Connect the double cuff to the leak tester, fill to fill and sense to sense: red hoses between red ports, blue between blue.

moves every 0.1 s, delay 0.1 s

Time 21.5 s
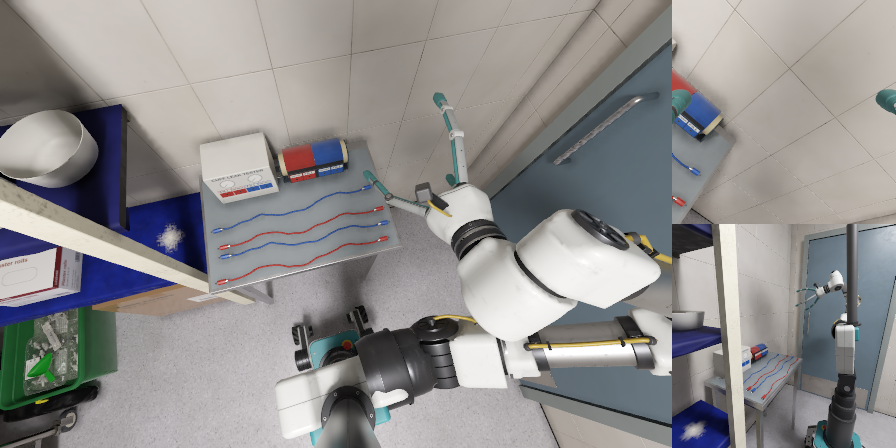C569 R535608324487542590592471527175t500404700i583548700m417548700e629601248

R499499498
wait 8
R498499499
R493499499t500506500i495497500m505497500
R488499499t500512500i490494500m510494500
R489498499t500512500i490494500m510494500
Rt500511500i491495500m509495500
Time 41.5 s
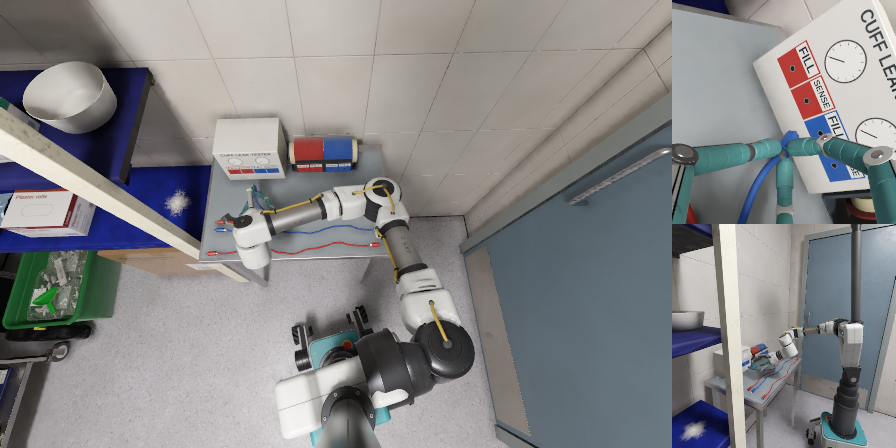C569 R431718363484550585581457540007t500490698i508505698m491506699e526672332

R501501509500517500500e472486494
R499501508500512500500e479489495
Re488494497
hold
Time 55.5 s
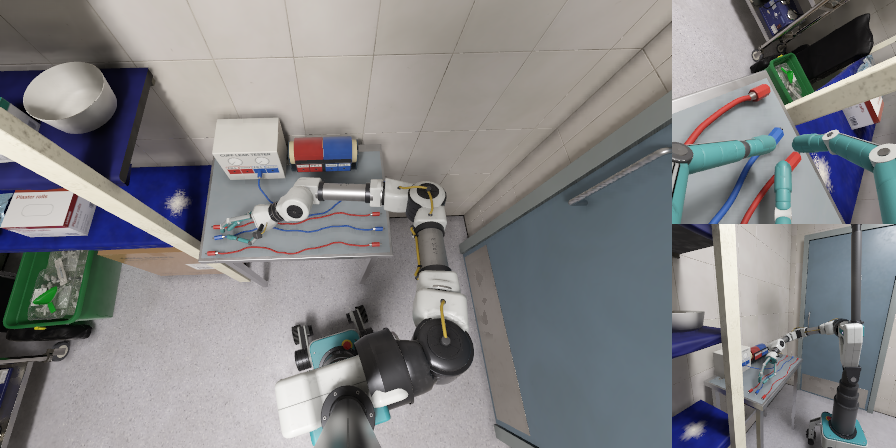C569 R409722329414550489464457583017t500485699i513508699m487507699e560679332

hold
R499499499
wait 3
R499499499
hold
hold
R496501504501502496500
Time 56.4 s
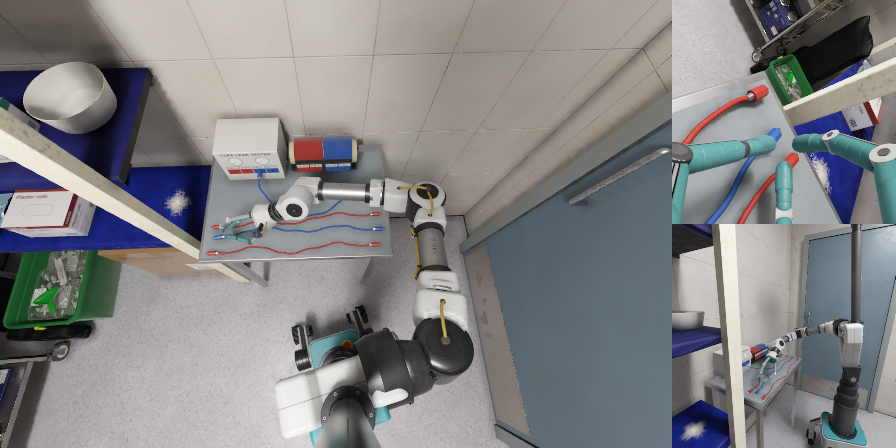C569 R409722329414550489464457583017t500485699i513508699m487507699e560680332

R493503509501504491500
R490505515501507486500
R489508518501508484500
R491512515502507487500
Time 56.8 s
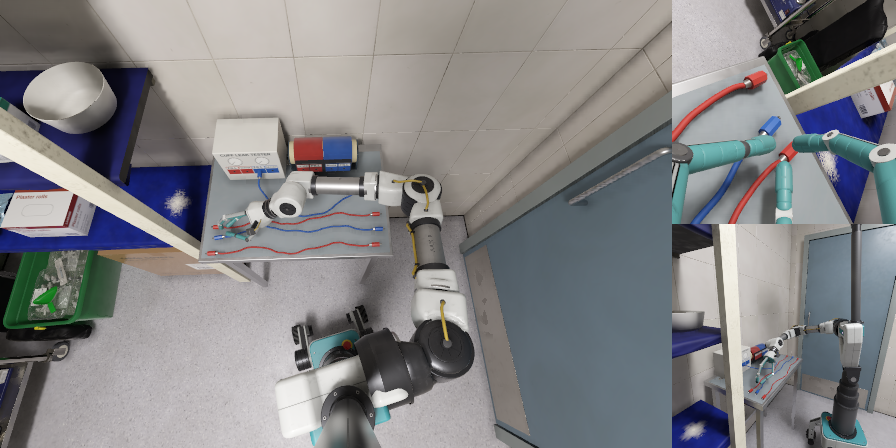C569 R407725334421561494464461585017t500485699i513508699m487507699e553670335

R494515509501504491500
R498516504
R499514502500501498500
R500509507
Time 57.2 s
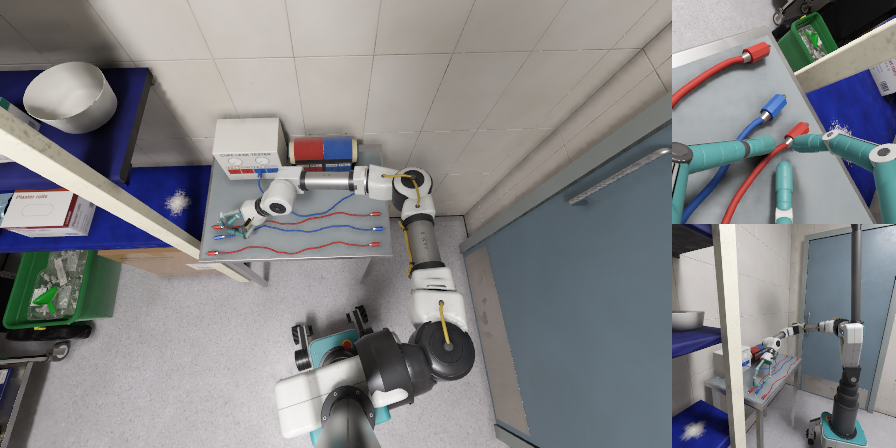C569 R406730337426567497464463586017t500485699i513508699m487507699e548667336

R499504513
R499501518
R499499519
R499498513
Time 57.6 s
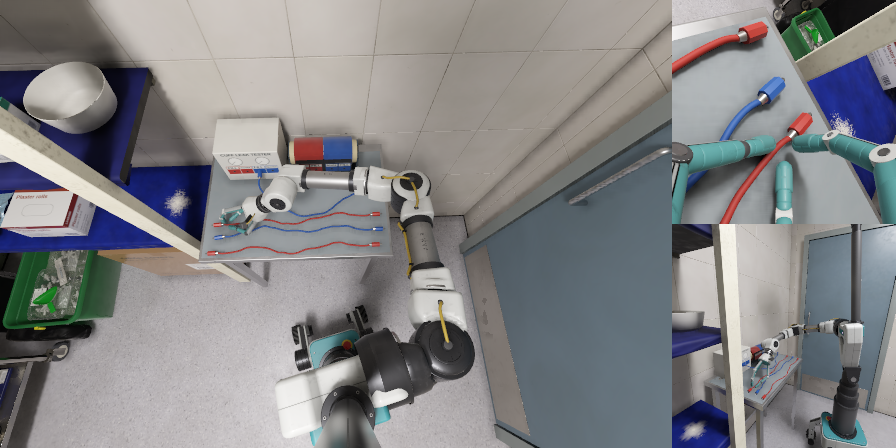C569 R406732342426567497464463586017t500485699i513508699m487507699e548671335

R499496506
R499491501e500494501
R500485498
R502481491500498503500
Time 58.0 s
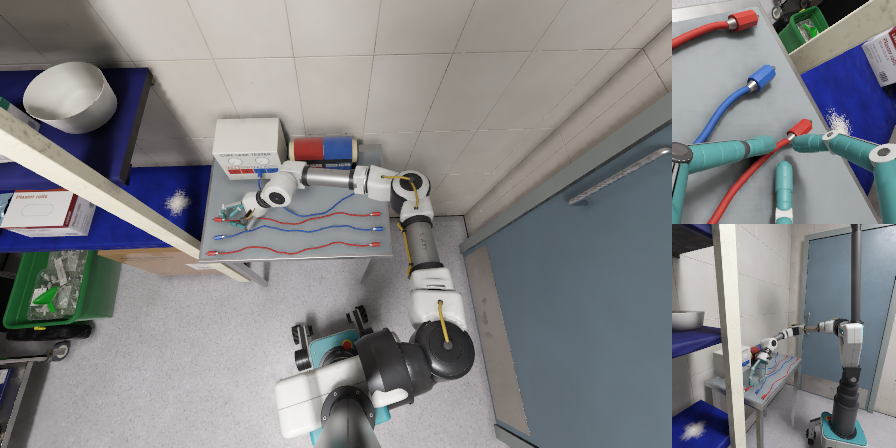C569 R406730344426567497464463586017t500485699i513508699m487507699e548670335

R505481483500496507500
R508485473499493511500
R510489467499492514500
R509493467499492513500
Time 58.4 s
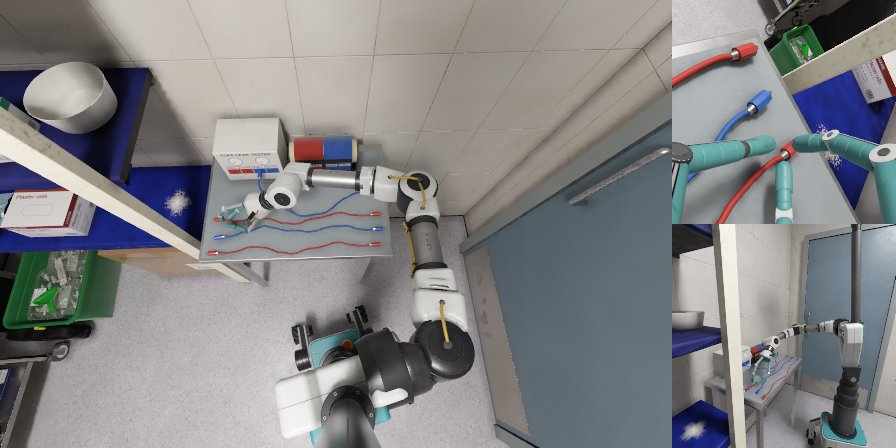C569 R408724338421560493463460584017t500485699i513508699m487507699e552671335

R507495473499494511500
R504496483499496507500
hold
hold
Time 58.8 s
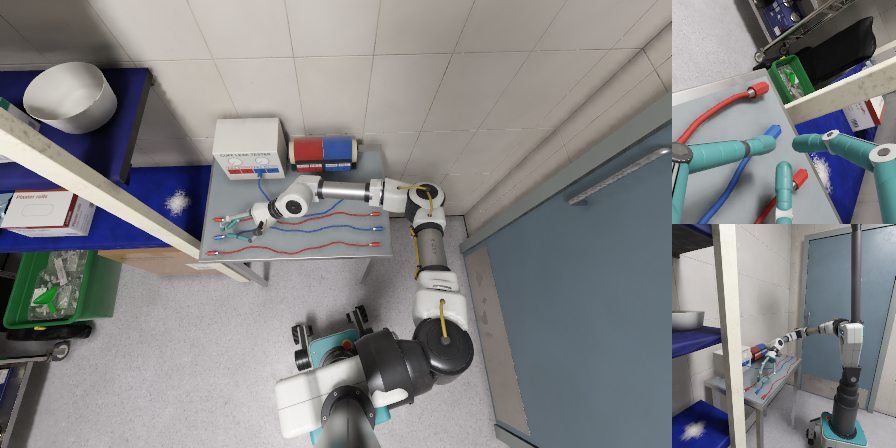C569 R409722330415551487462457582017t500485699i513508699m487507699e560680332

hold
hold
R495505498
R490511497
R486518495
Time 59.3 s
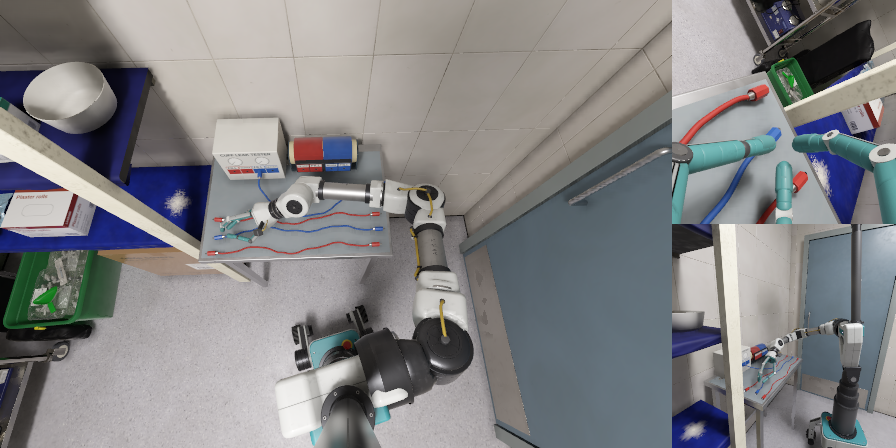C569 R409723329414550487462457582017t500485699i513508699m487507699e559683332

R484521496
R486521496
R490517497501500500500
R492512497
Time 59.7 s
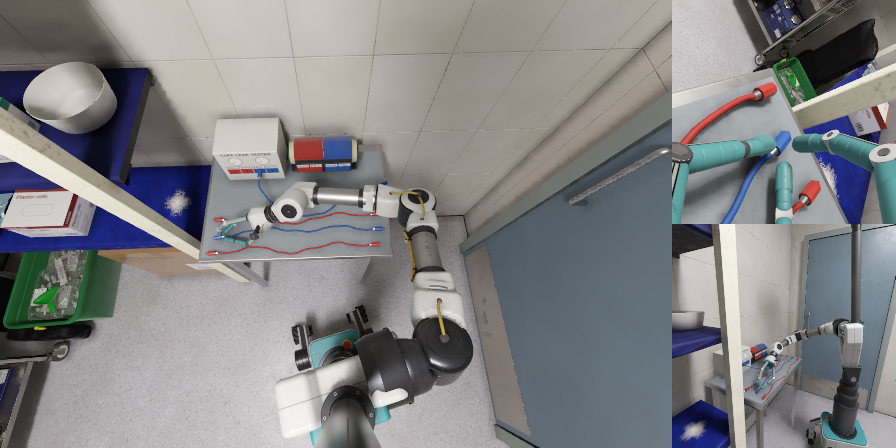C569 R404729328415550486462457582017t500485699i513508699m487507699e555686331

R493506498
R493503498
R494502498
R495502498
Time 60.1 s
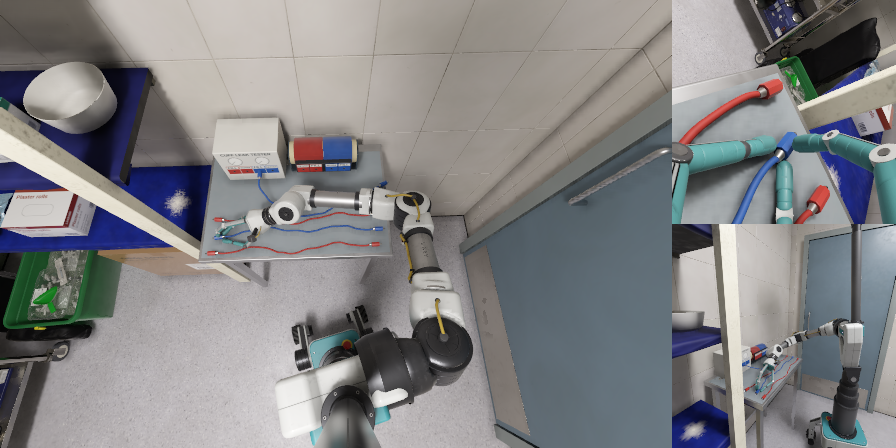C569 R402732328414550487462456582016t500486699i513508699m488508699e552688330

R496502498t500501500i498499500m501499500
R497503498t500503501i496498501m503497501
R498503498
R499503498t500503501i496497500m503497501
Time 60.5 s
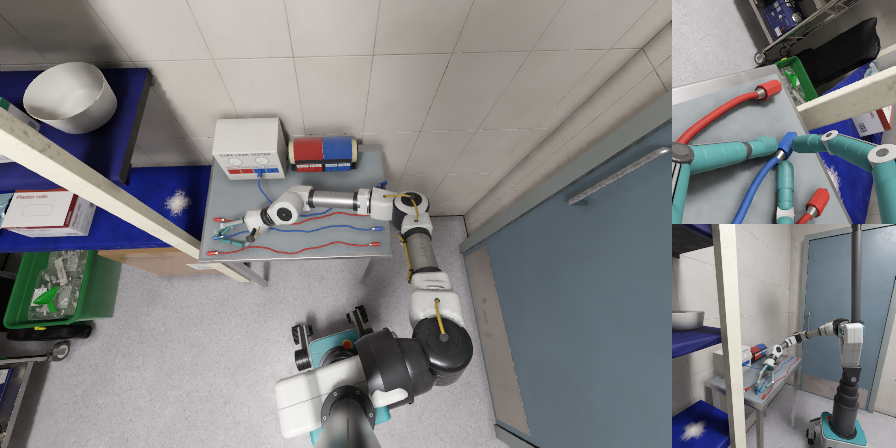C569 R401732328414550487462456582013t500488699i512507700m489508699e551689330

R499504499t500499500i498499499m499499500
Rt500506498i491495496m508494496
Rt500506497i489494495m509492495
R499503499i490494496m508493496
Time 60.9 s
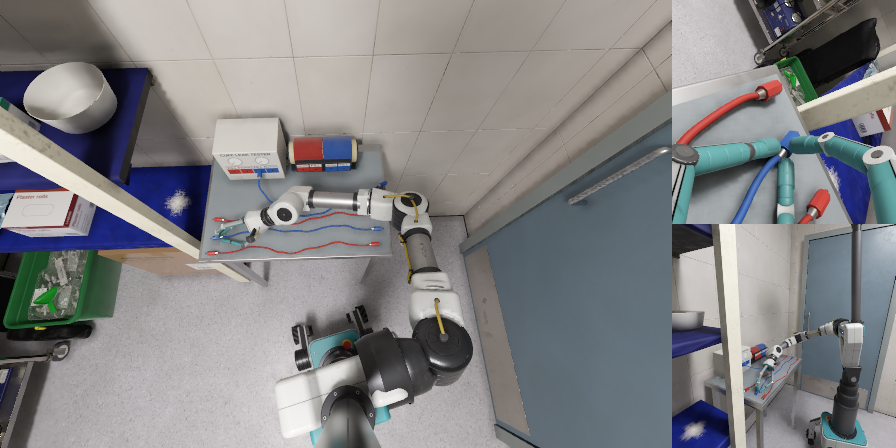C569 R401733328414550487462456582008t500490699i509506700m492507699e551689330

R499502499
R500499499
R501495499
R503488499e504490504
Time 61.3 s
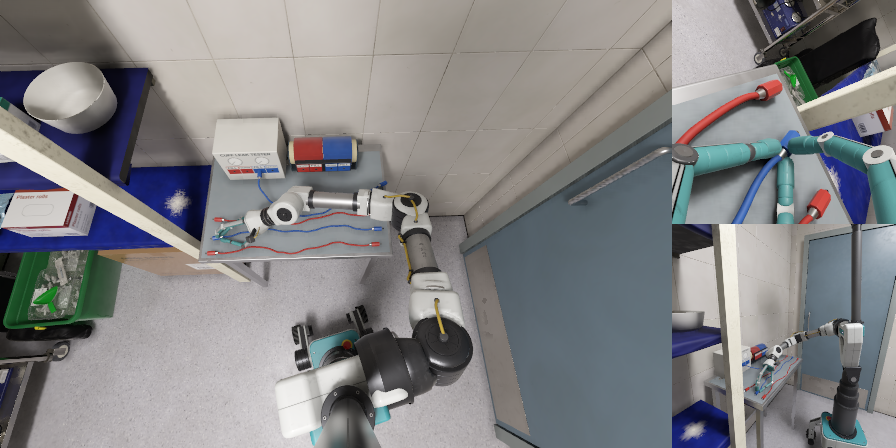C569 R401733328414550487462456582007t500490698i509505699m492506699e551689330

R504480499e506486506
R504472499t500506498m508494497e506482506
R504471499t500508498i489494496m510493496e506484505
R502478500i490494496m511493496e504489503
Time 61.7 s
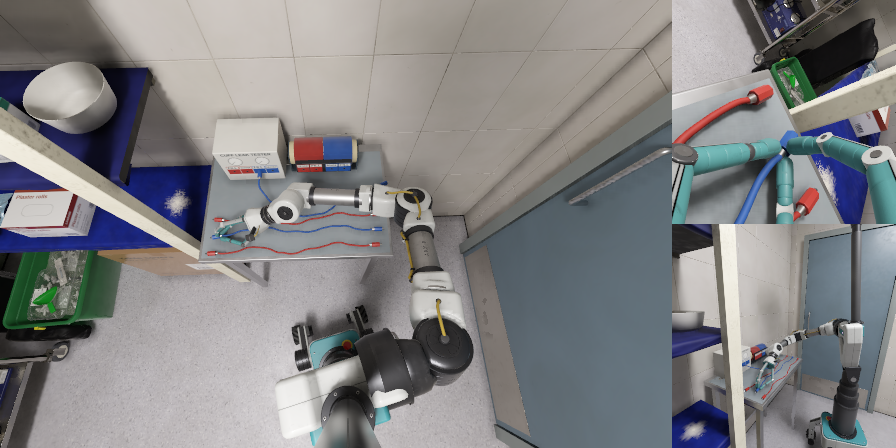C569 R403726328414550487462456582004t500490698i505502698m492506699e553683332

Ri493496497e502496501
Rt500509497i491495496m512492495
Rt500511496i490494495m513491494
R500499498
